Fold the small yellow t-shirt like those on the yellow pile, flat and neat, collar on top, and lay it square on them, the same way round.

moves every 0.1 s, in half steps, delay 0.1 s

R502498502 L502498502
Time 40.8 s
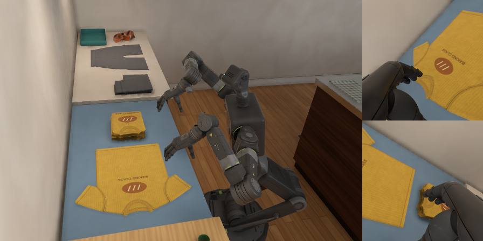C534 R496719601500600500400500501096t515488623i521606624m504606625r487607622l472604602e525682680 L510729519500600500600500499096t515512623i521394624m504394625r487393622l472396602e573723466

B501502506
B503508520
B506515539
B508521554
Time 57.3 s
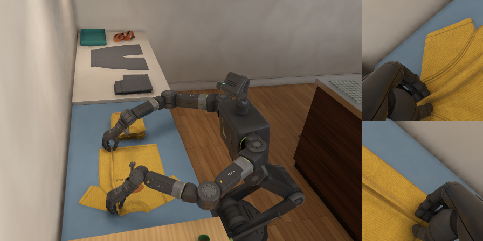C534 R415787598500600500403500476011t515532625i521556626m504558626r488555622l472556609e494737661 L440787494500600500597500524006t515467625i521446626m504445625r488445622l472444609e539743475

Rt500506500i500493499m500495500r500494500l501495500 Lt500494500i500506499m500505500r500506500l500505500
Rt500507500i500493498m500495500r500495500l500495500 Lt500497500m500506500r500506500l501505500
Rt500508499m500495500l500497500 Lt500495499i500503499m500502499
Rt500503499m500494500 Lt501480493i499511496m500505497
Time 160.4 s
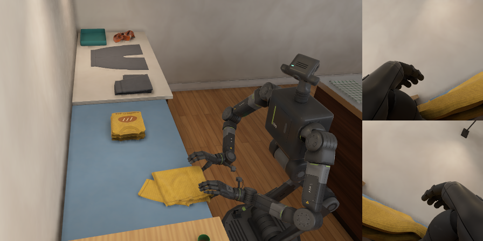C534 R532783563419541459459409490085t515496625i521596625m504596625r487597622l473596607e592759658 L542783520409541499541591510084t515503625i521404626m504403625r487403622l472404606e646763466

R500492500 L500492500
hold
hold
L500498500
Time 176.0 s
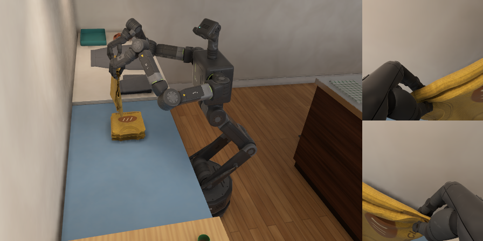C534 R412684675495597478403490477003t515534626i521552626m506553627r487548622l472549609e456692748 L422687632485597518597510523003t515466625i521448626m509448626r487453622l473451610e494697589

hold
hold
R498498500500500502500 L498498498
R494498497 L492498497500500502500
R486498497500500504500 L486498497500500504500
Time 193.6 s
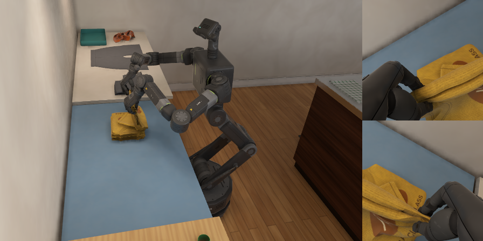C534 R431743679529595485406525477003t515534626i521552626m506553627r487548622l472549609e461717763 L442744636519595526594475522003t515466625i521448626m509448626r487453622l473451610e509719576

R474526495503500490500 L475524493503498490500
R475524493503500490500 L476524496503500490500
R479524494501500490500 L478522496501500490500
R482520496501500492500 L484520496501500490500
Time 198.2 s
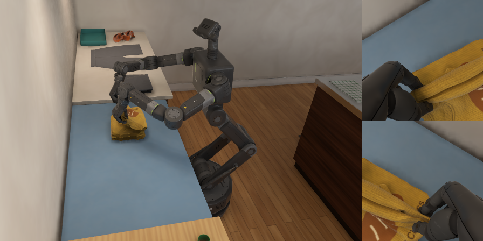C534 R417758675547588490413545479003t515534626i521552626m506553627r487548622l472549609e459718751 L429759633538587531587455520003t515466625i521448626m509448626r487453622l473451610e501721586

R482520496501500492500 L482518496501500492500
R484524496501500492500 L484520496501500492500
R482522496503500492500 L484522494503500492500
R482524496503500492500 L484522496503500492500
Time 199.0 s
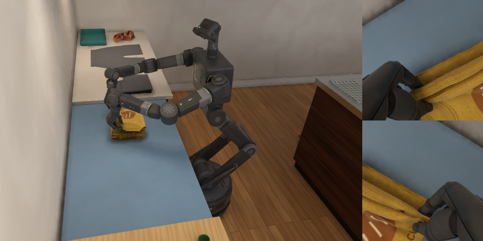C534 R410768674557582492419555481003t515534626i521552626m506553627r487548622l472549609e458719739 L422768631547582532582445519003t515466625i521448626m509448626r487453622l473451610e494720596

R492516497500500496500 L494516499
R496510500500500498500 L496508498500500496500
R498504500 L498504500
hold
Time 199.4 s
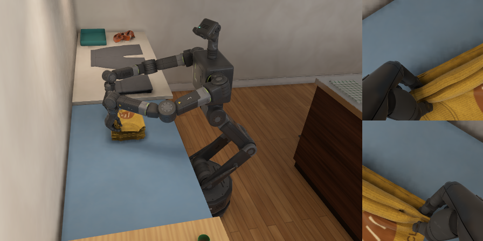C534 R409770673559580492420557481003t515534626i521552626m506553627r487548622l472549609e459719735 L420770631550580533580442518003t515466625i521448626m509448626r487453622l473451610e493720600

R502498500 L502498500
hold
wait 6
R502498502500500502500t505541480i498479490m499487493r500501500l500501500 L504496502500500504500t504461481i498520490m496511494r500498500l499498500
R502498504499500506500t502523491i500493496m498497496r500509501l499507500 L504496504499500508500t502479492i500504498m496501497r500492501l498492501
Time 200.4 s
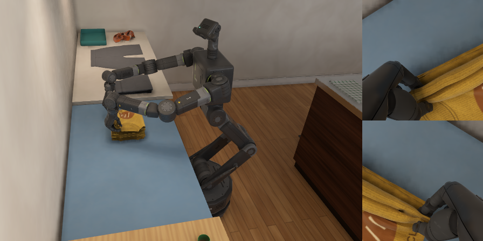C534 R409770673559581492420557481003t515534626i521552626m507553627r487548622l472550609e459719735 L420770631549581533580443519003t515466625i521447626m507448626r487452622l473451610e493720599

R502498504497500510500t500500498i500510500m498511499r500513500l499518501 L502496504497500512500t500500498i500491499m498489499r500484501l498484501
R500496502496500516500t499491499i499515500m498513499r500514500l500519500 L500496504497500514500t500508499i499484500m500488499r500480501l500481500
R498494500494500518500t499488499i499515499m498512499r501508499l501512499 L498494502496500518500t500511500i499487499m500488499r500486499l501488499
R496494500496500520500t500489500i499509499m498510500r501508500l501505499 L498494500496500520500t500510501i499491499m499490500l501494499
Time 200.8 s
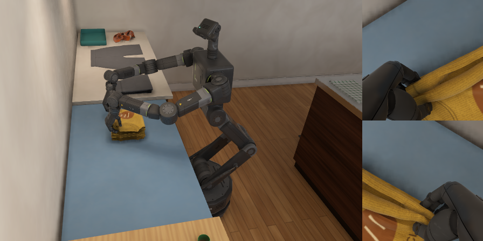C534 R408770674551586491415548480022t515529624i521566626m505565625r487563621l472568610e459721741 L420770631542586531585451520022t515471624i521433626m504435625r487434622l472432610e495722595

R496494498494500521500t500497500i500502499m498507499 L496494500496500522500t500503500i500499499m500495500l501498499
R496494498494500521500i500498500 L496494500496500522500m500499500
R498494500494500519500m500499500 L498494498496498520500t500499500i500502500m500502500r500501500
R498494502496500516500t500501500m501497501 L498494498496500516500
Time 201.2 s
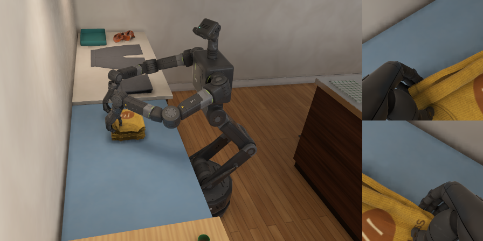C534 R406770673538591487409535478030t515525624i521568625m503571624r488568622l472570609e460723747 L418769631529592528591465521028t515474624i521432625m504431625r487431621l473430609e499724590

R496496500499500510500m501496501 L494496497497500510500
R492496497t500502500i500499500m501501500r500498500l501499500 L490496499t500494499i500502500r500504500l500504500
R488496497t501507499i500496499m500500499r500495500l501495500 L486496499t501487497i500506499m500502499
R488496497t501510498i500494499m500499499 L486496499t501483495i500508498m500504499r500504500l500504500
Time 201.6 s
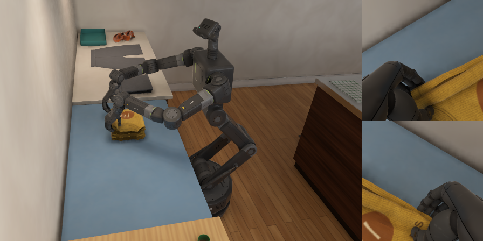C534 R404769673535593487408531478025t515528624i521566625m504569625r488566622l473568609e460723747 L416769630525593527593469522020t516469623i521434625m504432625r487435621l472433609e499724590

R488498497t500507498i500496499l500497500 L486498497t501490498i500505499l500503500
R488498497t500502500i500499500r500498500l500499500 L486498497t500499500i500501500m500502500r500502500
R488502497t500498501m500500501l500499500 L486502497t499504502i500499501r500502500l500502500
R490504497t500497501 L488504497t499504502m500500501r500503500l500502500
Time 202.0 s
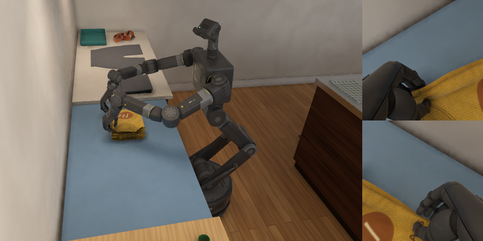C534 R402770672535593487408531478017t516533623i521563625m504568625r488562622l473565609e459722744 L413769630525593527593469522011t516462622i521438624m504436624r487438621l472436609e497724593

R492506499t499493501i500505501r500506500l500505500 L490506497t500504502l500502500
R494506499 L494506499m500501501r500502500l500502500
R498506500 L498508500t500501500r500502500l500502500
R502508500t500498500 L502508500l500502500
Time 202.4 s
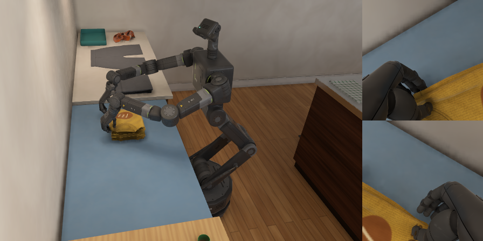C534 R400771672535593487408531478026t515527624i521567626m504568625r488568622l473569609e460722742 L411771629525593527593469522015t516467624i521437625m504436625r487440621l472438609e496724594

R504506500 L502506500t500501500m500501500e498496500
R502506500 L502504500r500501500
hold
Rt500498501
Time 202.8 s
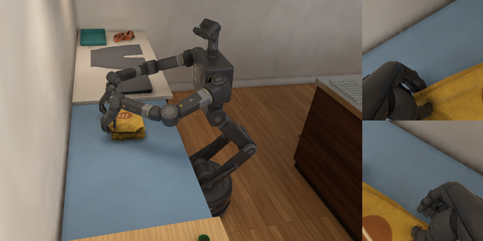C534 R400773672535593487408531478026t515526624i521567626m504568625r488568622l473570609e460723742 L411772629525593527593469522015t516468624i521437625m504437625r487442621l472440609e496723594

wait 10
Rt500499500
hold
hold
hold
hold
hold
hold
hold
Rt500495500i500503500m500503500r500503500l500504500 Lt499501501i500499501r500499500
R502498502t500488500i500509500m500508500r500509500l500509500 Lt499506501i500494501m500495500r500493501l500494501
Rt500485500i500511500m500510500r500510500l500510500 Lt499514501i500487501m500487500r500483501l500486501
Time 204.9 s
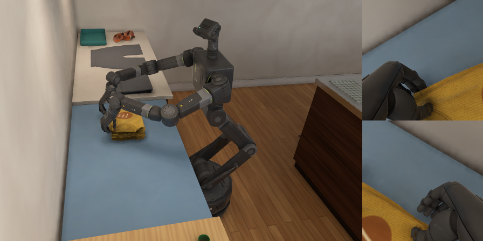C534 R400773672535593487408531478039t515519624i521573626m504573625r488574622l473576609e460723742 L411772629525593527593469522021t515470624i521434626m504434625r487438622l472436610e496723594

R500496500t500486500l500508500 Lt499518500i500484500m500485500r500480500l501481500
R500494500t500491499 Lt500517500m500488500l500484499
R500492500l500501500 Lt500513499r500492499
R500492500t500501500 L502498500t500508499
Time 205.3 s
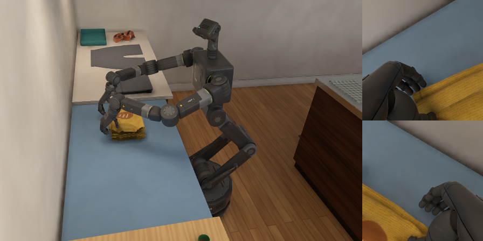C534 R399772672535593487408531478055t515509624i521579626m504579625r488579622l473581609e459722742 L411772629525593527592469522052t515488624i521420626m504420626r487420622l472418609e496723594

R500492500t500505501 L500496500t500505499
R500490500t500506501 L498494500t500501500
R500490500 L498492500t500497501
R498490500 L496490500t500496501
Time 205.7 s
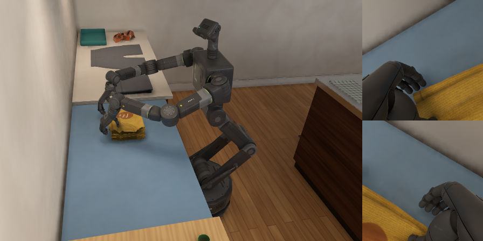C534 R399771671534593487408531478050t515514625i521579626m504579625r488579622l473581609e459722741 L410772629525593527593469522056t515491624i521420626m504419626r487419621l472417609e496723594

R500488500 L496488500
R500484500500500502500 L498482500500500502500
R502480500e498486504 L500478500498500502500
R502474502500500504500 L500468498498500504500
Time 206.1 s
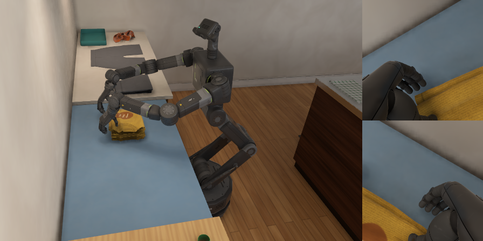C534 R398768671534593487407531478049t515515625i521579626m504579625r488579622l473581609e459720742 L410769629524593527593470522053t515488625i521419626m504419626r487419621l472417609e496722595

R504464502501500506500 L502460500496502504500
R506458503503498508500 L504452498495502506500
R506454501503498508500 L504450500493502505500
R512452505503498508500 L510448499493502507500
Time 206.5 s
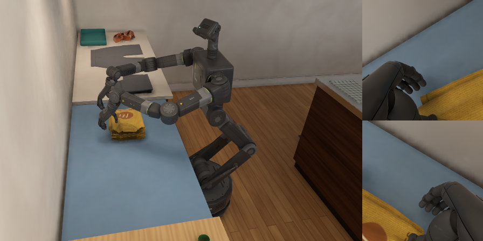C534 R399761672529595489406526478049t515515625i521579626m504579625r488579622l473581609e458717744 L409761629521595523594473522053t515488625i521419626m504419626r487419621l472417609e496718593

R519450508503496508500 L520450502493504507500
R535452514503494508500 L536452502493506507500
R547454515503492510500 L546454505491508507500
R554458520503490510500 L556456506491510507500
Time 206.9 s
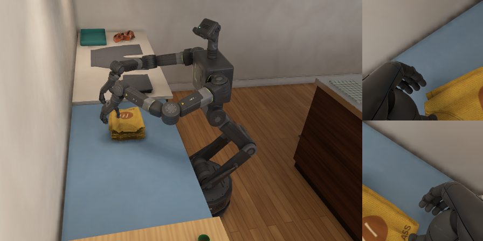C534 R406751674522597492405520474049t515515625i521579626m504579625r488579622l473581609e458715751 L416751629516597517596480519053t515488625i521419626m504419626r487419621l472417609e499716587

R560460522505488511500 L561460508493512505500
R562466522503488508500e505488545 L565466509493510505500e528492461
R560470520503490508500 L563472508493510507500e528492465
R558476520503492508500 L561476508493510507500e527494469
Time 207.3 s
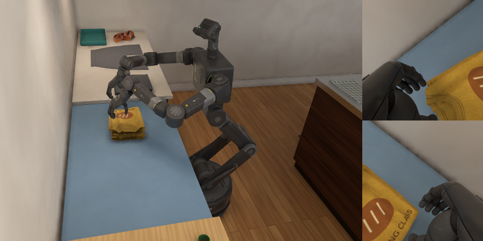C534 R416745678517598495406515468049t515515625i521579626m504579625r488579622l473581609e459713760 L427745630513599511598486514053t515488625i521419626m504419626r487419621l472417609e504715579

R556480520503492508500 L559480508493508507500e525498474
R556484520503492508500 L559484508493508505500e525498474
R558484520501492508500 L559484508493508505500
R560484520501492510500 L561484508495508508500
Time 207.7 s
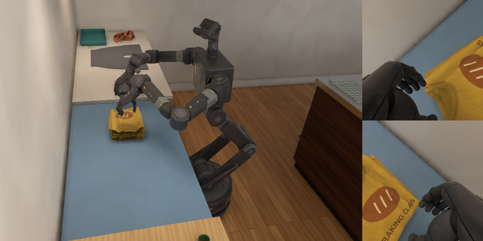C534 R427742682510599498407509463049t515515625i521579626m504579625r488579622l473581609e461712767 L439742631509599506599491508053t515488625i521419626m504419626r487419621l472417609e510714573

R558486520501494510500 L561486508495506508500
R558488520503494508500 L561490510495506508500
R558490520501494508500 L559490510495506506500
R551494517501494506500 L554492507495504506500
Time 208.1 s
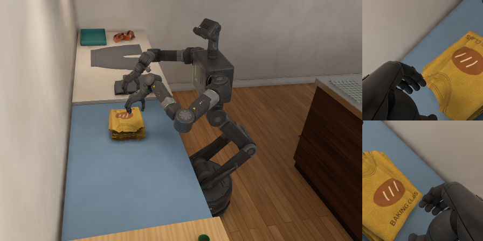C534 R438740686504600499409503460049t515515625i521579626m504579625r488579622l473581609e464712773 L450740633503600502600497505053t515488625i521419626m504419626r487419621l472417609e515715569

R543496514501496506500 L545494509496504504500
R533498511502498504500 L536498506498504504500
R525498509 L526498505
R514498503500498500500 L514498501
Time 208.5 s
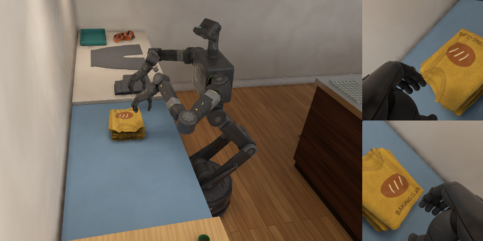C534 R445740688500600500409500458049t515515625i521579626m504579625r488579622l473581609e465713775 L457739634500600501600500502053t515488625i521419626m504419626r487419621l472417609e518715567

L506498501498500500500
hold
hold
Li500499500
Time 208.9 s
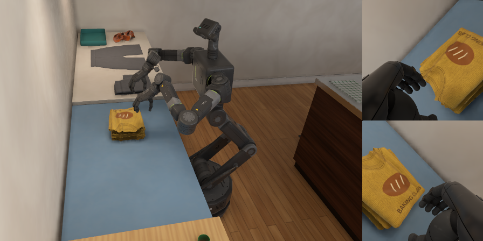C534 R445740688501600500410500457049t515515625i521579626m504579625r488579622l473581609e465713776 L458739634500600500600500502053t515488625i521419626m504419626r487419621l472417609e518715567

Lt516493501i501490499m500495501r500499500
Lt542470493i502471494m500483501r499488501l499496499
Lt552448477i504453484m500457497r498467497l496487497
Lt535433460i505452475m500444484r496449484l492474488
Lt502436455i503472483m501454480r497456480l491470482
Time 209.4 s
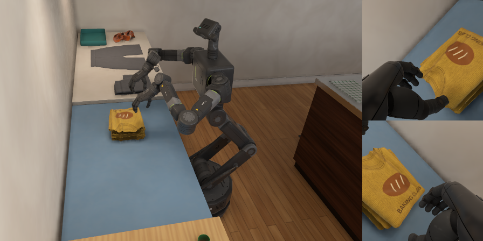C534 R445740688501600500410500457049t515515625i521579626m504579625r488579622l473581609e465713776 L458739634500600500600500502052t566450612i524380616m504387626r486395621l469408607e518715567

Lt485458470i502489491r498477486l493478484
Lt489482487i501494493m500489491r499490491
Lt492494497m500493493r499493493l498494493
Lt495498501l499496495
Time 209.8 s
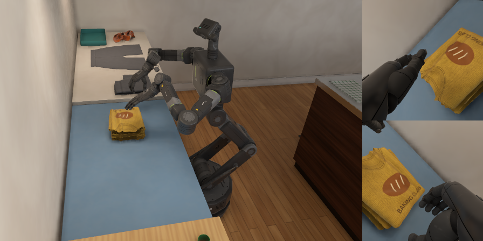C534 R445740688501600500410500457049t515515625i521579626m504579625r488579622l473581609e465713776 L458739634500600500600500502028t560398574i527359599m504350606r483359602l461381589e518715567

Rt515507500i501510500m500505501r500501500 Lt496498500l499497497
Rt542529493i502532495m500520502r499512501l499504499 Lm500499499
Rt552551477i504549484m500543497r497534497l496512497
Rt535565460i505547476m500560482r496550486l491529488 Lt499500500
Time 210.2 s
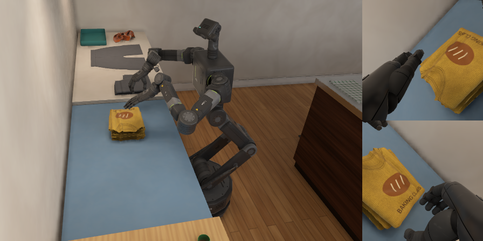C534 R445740688501600500410500457051t546531623i522601624m504592628r487587623l472584609e465713776 L458739634500600500600500502029t556396574i527357597m504347602r482355598l460377585e518715567

Rt502562456m500546481r496544482l490533481
Rt486541469i502513489m500524485r497532479l493525482
Rt488519486i501507493m500510491r499513489l496513488
Rt493507495i500504495m500507492r500506493l498506494
